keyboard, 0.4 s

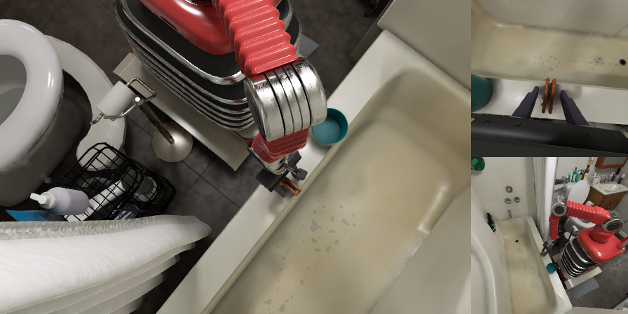R 165 1309 97, 31 91 -27, -67 0 -75, 56. Camera 1749, 0 99 14, 100 0 0

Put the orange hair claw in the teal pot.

> x40
